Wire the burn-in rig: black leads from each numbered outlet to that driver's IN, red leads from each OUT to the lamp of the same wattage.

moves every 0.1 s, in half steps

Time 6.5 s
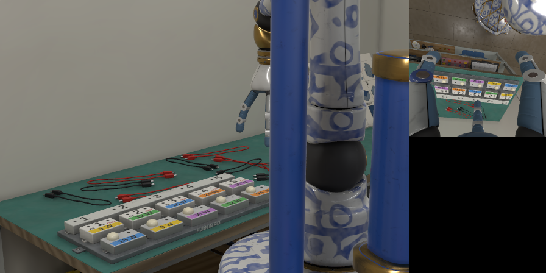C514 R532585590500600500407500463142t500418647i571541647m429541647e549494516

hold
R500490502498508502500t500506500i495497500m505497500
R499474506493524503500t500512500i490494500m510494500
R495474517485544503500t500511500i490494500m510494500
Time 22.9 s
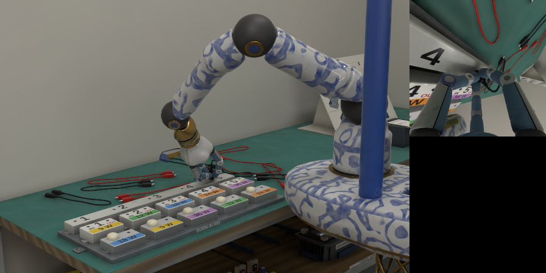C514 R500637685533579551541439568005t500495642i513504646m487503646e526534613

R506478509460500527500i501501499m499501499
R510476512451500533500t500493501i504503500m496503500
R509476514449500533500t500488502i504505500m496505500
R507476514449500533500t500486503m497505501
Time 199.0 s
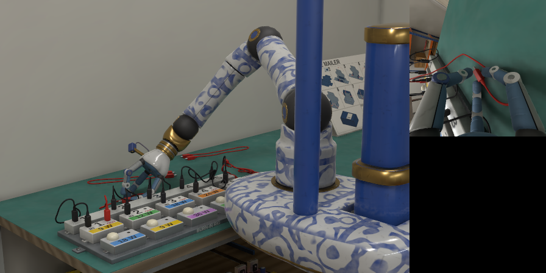C514 R445647669439565454551576539021t500481646i516507646m484507646e539547690

R498508498t500504500m504500500
R498510498t500505500i495500500m505500500
Rt500506500i494500500m505500500
Rm505501500
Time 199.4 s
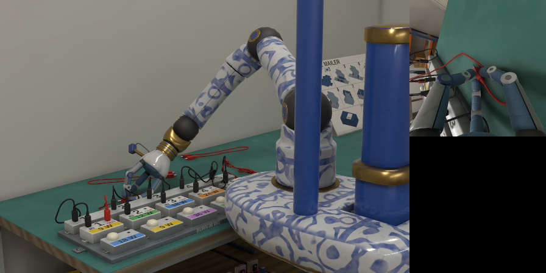C514 R445648669439565454551576539011t500487647i514504646m487504646e539548690

Rt500505500i498503500m501503500
Rt500506500m500504500
Rt500505497i491500496m507499497
Rt500512492i481494490m517493491
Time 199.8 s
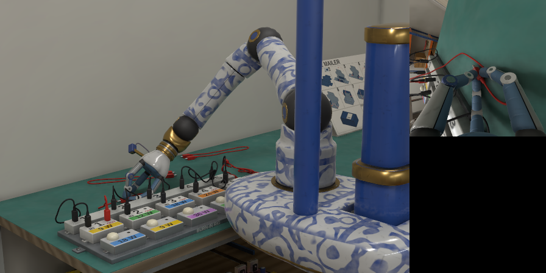C514 R445648669439565454551576539007t500491647i513504646m489504646e539548690

Rt500508495i486496495m512496495
Rt500508496i486496495m512496495
Rt500508496i485496494m513496494
Rt500509495i484495492m514495493
R499504496t500510494i483495491m515495492
Rt500511494i482494490m516494491
R499498496t500512494i481494490m517494491
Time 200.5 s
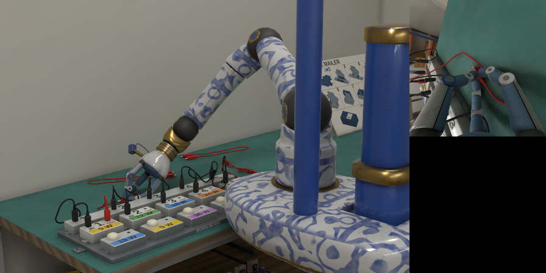C514 R445648669439564454551576539005t500492645i512502646m490503646e539548690

R499490496t500512493i480493489m518493489
R498480498
R500474500t500512493i478492487m520491487
R500470500i477491486m521491486
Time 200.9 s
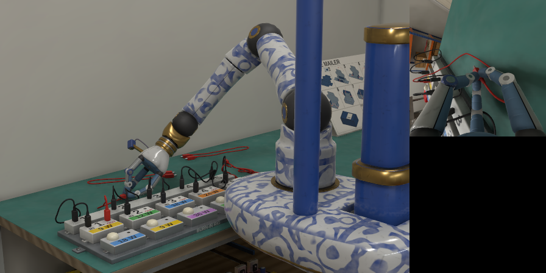C514 R445644669439565454551576539003t500495644i512503646m490503646e539545689

R500466498
R500464500t500512492i476490484m523490484
R500464500t500513492i475489483m524489484
R500466500t500514491i474489482m524488483
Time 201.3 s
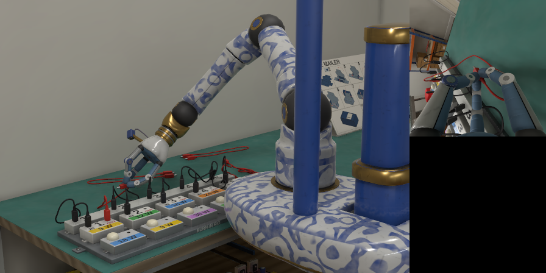C514 R445637669439565454551576539002t500496644i512503646m490503646e540539686

R500468498t500514491i473488481m525488482
R500480500t500515490i472488480m526487481
R500492500
hold
hold
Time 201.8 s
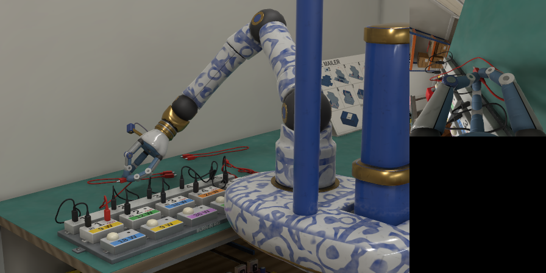C514 R445633669439565454551576539001t500497643i512503646m490503646e540536685

hold
R498500500 B500499500
R496500499 B499498500
R492500498 B499496500
R491498496 B498495500
